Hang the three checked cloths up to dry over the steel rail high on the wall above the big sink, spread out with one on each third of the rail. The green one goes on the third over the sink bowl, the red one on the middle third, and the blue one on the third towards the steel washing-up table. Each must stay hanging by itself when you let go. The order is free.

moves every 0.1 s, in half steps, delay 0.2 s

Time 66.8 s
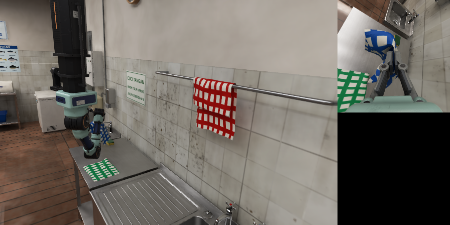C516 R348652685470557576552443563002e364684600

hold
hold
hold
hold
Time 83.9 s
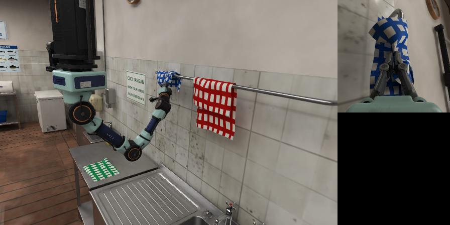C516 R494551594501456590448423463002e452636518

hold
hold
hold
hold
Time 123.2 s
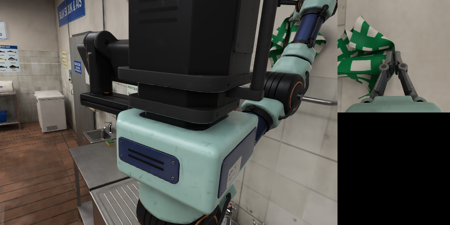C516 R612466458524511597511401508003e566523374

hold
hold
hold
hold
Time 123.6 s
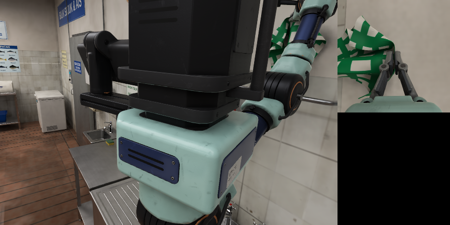C516 R612466458524511597511401508003e566523374

hold
hold
hold
hold
hold
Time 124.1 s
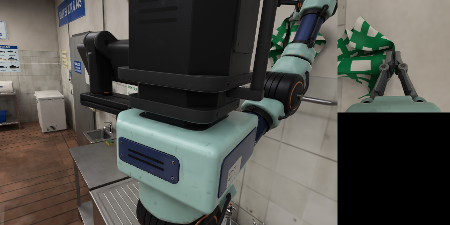C516 R612466458524511597511401508003e566523374

R503502503
R511512509499500501500
R521526516498500504500
R528546520496500507500
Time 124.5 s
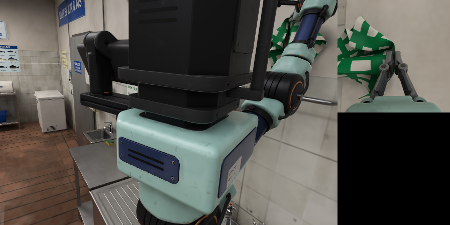C516 R613467459524511597512401509003e566522374

R526566519493500510500
R513582507488500514500
R492584494488500517500
R468572478488500517500
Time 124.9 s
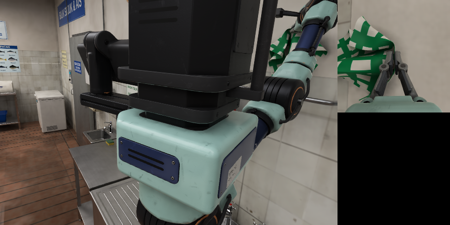C516 R618479462522518596519403514003e569530377

R450556465488500514500
R439536456490500512500
R433524453491498511500
R433516453491498511500
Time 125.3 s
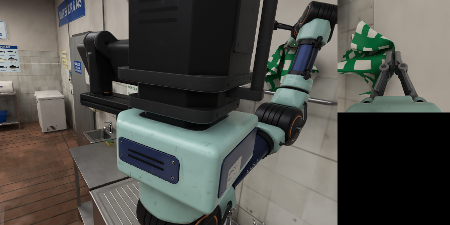C516 R610491456521526594528406519003e574544381

R432516452491498511500
R435526455490498512500
R446538461490498512500
R472552482490496512500
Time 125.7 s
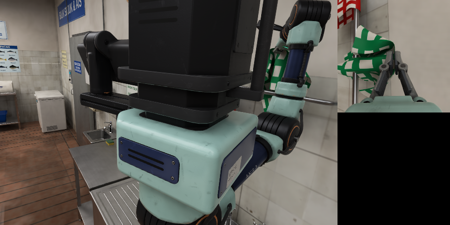C516 R595496445519533593536410524003e575552383

R496566498491496514500
R515570513491498514500
R522570517491498511500
R519566515491498511500
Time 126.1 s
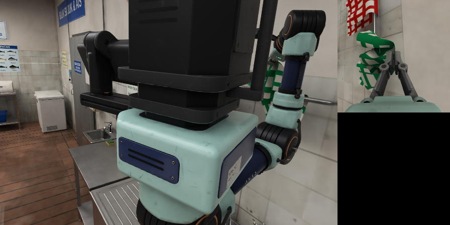C516 R593508444514539591543415530003e576561384

R515568510493498513500
R507566504497498511500
R501566501498498510500
R499562499498498510500
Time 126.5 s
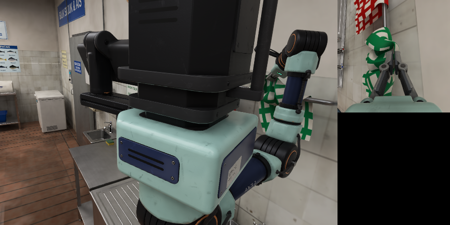C516 R596522446510544589550420534003e577571383

R497560500497498511500
R496550498498498510500
R499538499498500507500
R499522499
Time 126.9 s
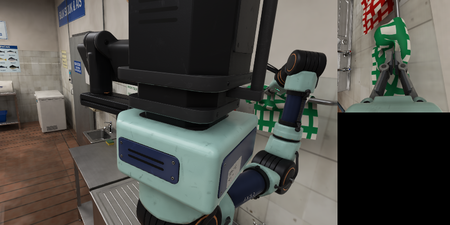C516 R595535446506545589555424535003e578582382

hold
hold
hold
hold
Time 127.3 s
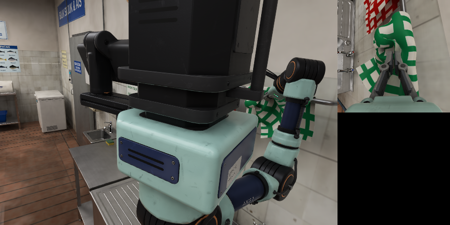C516 R595537446505546589556425535003e577585382

hold
R500498500
hold
hold
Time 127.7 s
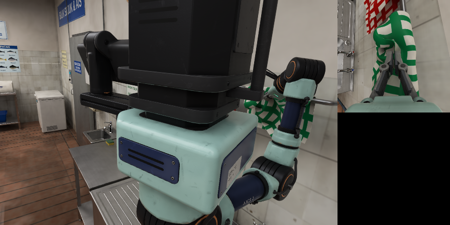C516 R595537446505546589556425535003e577585382

hold
hold
hold
hold
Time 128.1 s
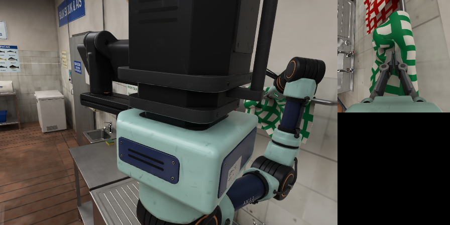C516 R595537446505546589556425535003e577584382

hold
hold
hold
hold
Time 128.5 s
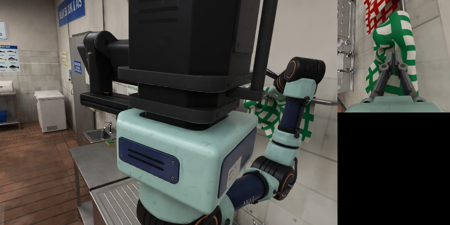C516 R595537446505546589556425535003e577584382

hold
hold
hold
hold
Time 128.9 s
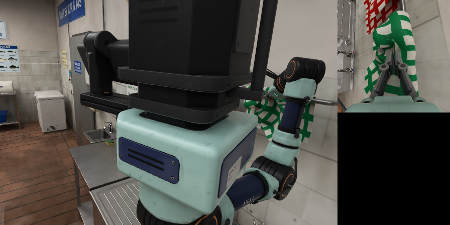C516 R595537446505546589556425535003e577584382

hold
hold
hold
hold
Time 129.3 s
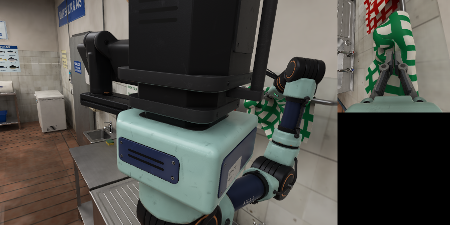C516 R595537446505546589556425535003e577584382

hold
hold
hold
hold
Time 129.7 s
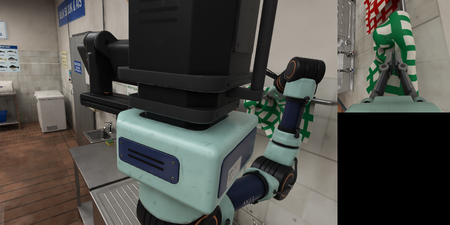C516 R595537446505546589556425535003e577584382

hold
hold
hold
hold
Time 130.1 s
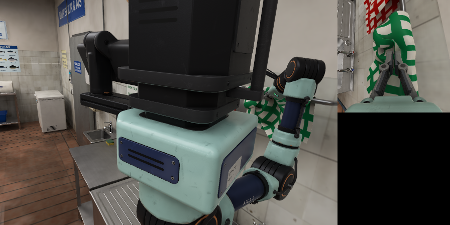C516 R595537446505546589556425535003e577584382

hold
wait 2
R500500500500500500540
R500500500500500500540
R500500500500500500540
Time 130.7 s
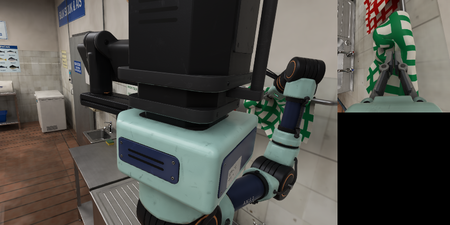C516 R595537446505546589556425535003e577584382

R500500500500500500540
R500500500500500500540
R500500500500500500537
hold
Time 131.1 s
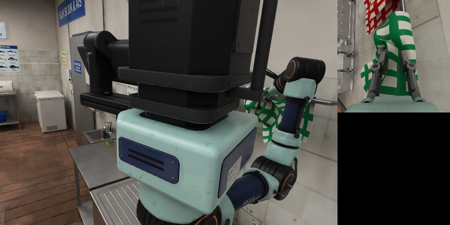C516 R595537446505546589556425535043e577584382

hold
hold
hold
hold
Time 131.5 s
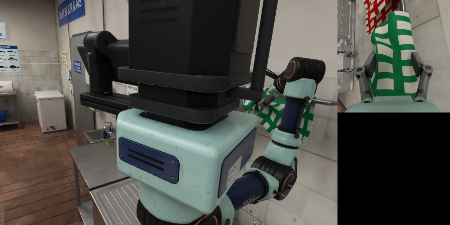C516 R595537446505546589556425535073e577584382

hold
hold
hold
R499504496
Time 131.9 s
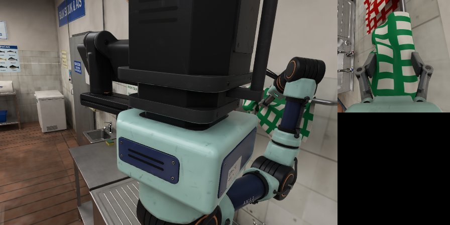C516 R595537446505546589556425535072e577584382

R493516487503498503500
R486532474506496506500
R481546463507496507500
R477558456505496509500
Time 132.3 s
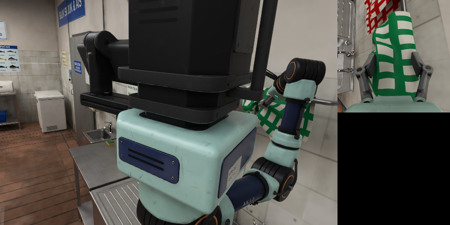C516 R594539444504545589557425535072e578589380

R470566454506496506500
R464572454504498502500
R459576457504498499500
R457582461503498497500
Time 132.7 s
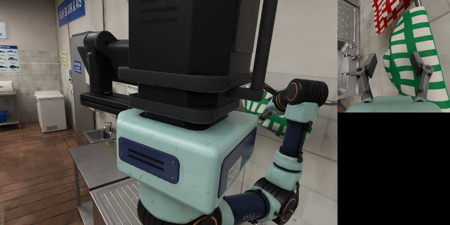C516 R589551435501540592559426532072e577606373

R456586465502500496500
R458582468
R465570475499500499500
R478548485497500500500
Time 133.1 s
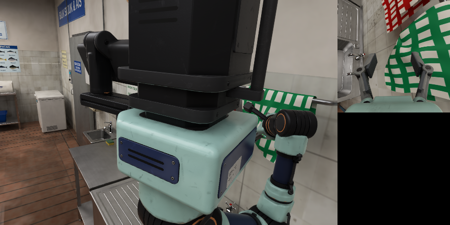C516 R580568427502538593557423530072e569624366

R487526493
hold
hold
hold
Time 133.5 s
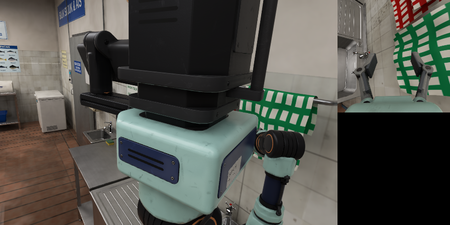C516 R576577424503538592557424530072e565630364

hold
hold
hold
hold
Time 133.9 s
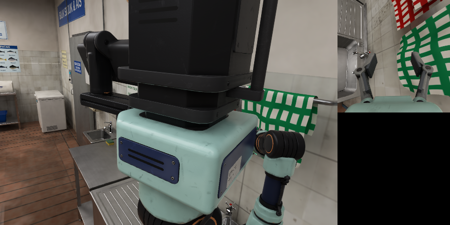C516 R576577424502539592557424531072e565630364

hold
hold
hold
hold
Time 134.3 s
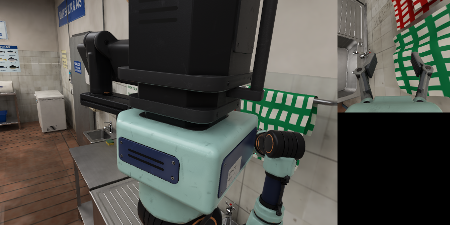C516 R576577424502539592557424531072e565630364

hold
hold
hold
hold
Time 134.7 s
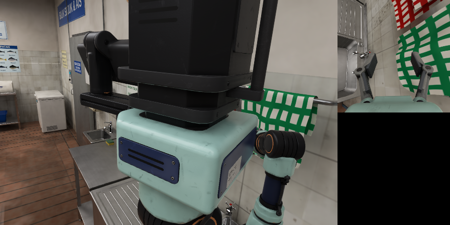C516 R576577424502539592557424531072e565630364

hold
hold
hold
hold
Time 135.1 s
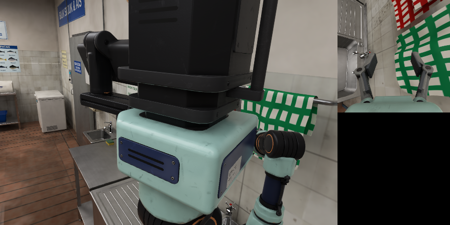C516 R576577424502539592557424531072e565630364

hold
hold
hold
hold
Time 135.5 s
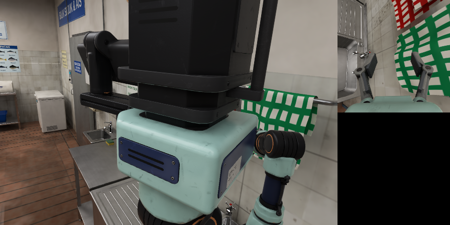C516 R576577424502539592557424531072e565630364

hold
hold
hold
hold
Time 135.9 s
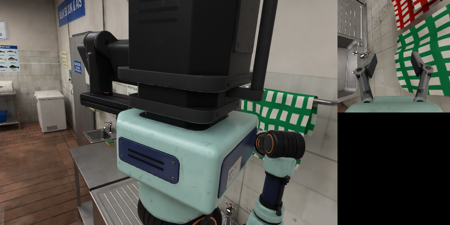C516 R576577424502539592557424531072e565630364

hold
hold
hold
